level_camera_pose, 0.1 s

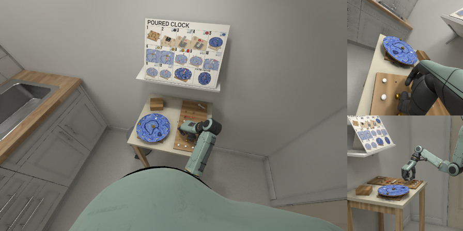R 80 778 419, -1 100 0, -73 -1 69, 8, tips 22 37 128, 24 76 130, 8 52 89, -13 48 80. Base. Head -17 53. Camera 822, 0 80 61, 100 0 0
R520694355499600500427499569008t500500500i500500500m500500500r500500500 B500500500 E500500

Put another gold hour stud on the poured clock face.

R522696354500600500427500568008
